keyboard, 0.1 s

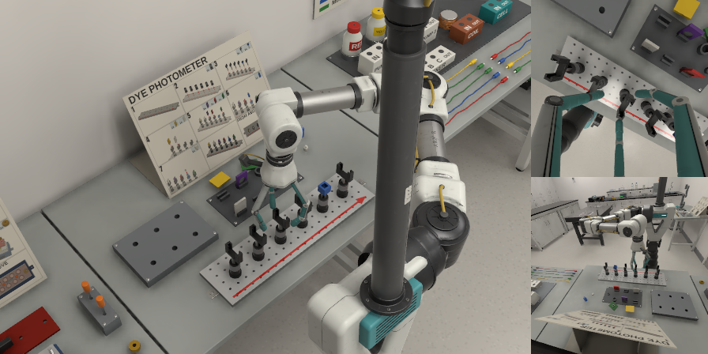R 22 1293 1022, -2 100 -3, 74 4 67, 68, tips 0 -40 199, 35 20 199, -35 20 199. Base. Camera 1406, 0 75 67, 100 0 0

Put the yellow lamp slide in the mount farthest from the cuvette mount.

> a3 r10 w9 i2 q3
